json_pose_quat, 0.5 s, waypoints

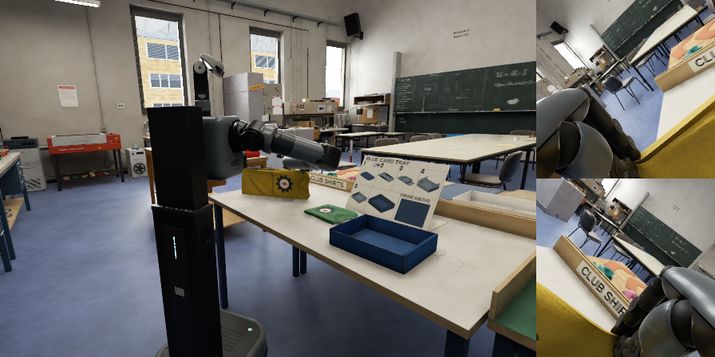R 598 -232 982, 42 -1 -91, 91 -4 42, 0, tips 14 37 124, 24 51 125, 6 54 127, -13 48 121. L 598 151 980, 42 -2 -91, -90 7 -42, 0, tips 14 -37 123, 24 -50 125, 6 -52 125, -13 -48 121. Base. Camera -909 -772 1292, 87 44 -22, 45 -89 -2
{"right": {"position": [0.598, -0.232, 0.982], "rotation": [0.153, 0.706, 0.675, 0.153], "gripper": 0.000, "thumb": [0.014, 0.037, 0.124], "index": [0.024, 0.051, 0.125], "middle": [0.006, 0.054, 0.127], "ring": [-0.013, 0.048, 0.121]}, "left": {"position": [0.598, 0.151, 0.980], "rotation": [0.151, -0.665, 0.715, -0.154], "gripper": 0.000, "thumb": [0.014, -0.037, 0.123], "index": [0.024, -0.050, 0.125], "middle": [0.006, -0.052, 0.125], "ring": [-0.013, -0.048, 0.121]}, "base": [0.000, 0.000, 0.000]}

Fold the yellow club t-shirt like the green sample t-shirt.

{"right": {"position": [0.548, -0.233, 0.934], "rotation": [0.150, 0.703, 0.679, 0.151], "thumb": [0.023, 0.078, 0.102], "index": [0.022, 0.027, 0.113], "middle": [0.006, 0.039, 0.118], "ring": [-0.013, 0.047, 0.121]}, "left": {"position": [0.549, 0.151, 0.931], "rotation": [0.150, -0.668, 0.713, -0.151], "thumb": [0.022, -0.075, 0.102], "index": [0.022, -0.026, 0.112], "middle": [0.006, -0.039, 0.118]}, "base": [0.000, 0.000, 0.001]}
